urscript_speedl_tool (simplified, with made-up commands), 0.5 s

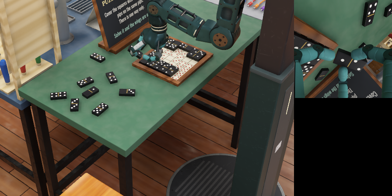R -37 1095 1579, -55 81 19, -77 -58 27, 34, tips 0 -25 135, 22 13 137, -22 13 137. Base. Camera 1168, 0 64 77, 100 0 0

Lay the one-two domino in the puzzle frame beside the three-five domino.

speedl(in_tool([-0.175, -0.124, -0.046, 0.68, 0.37, -1.72]), a=5)
rq_move(223)
set_thumb([0.000, 0.000, 0.000])
set_index([0.000, 0.000, 0.000])
set_middle([0.000, 0.000, 0.000])
set_base([0.000, 0.000, 0.000])
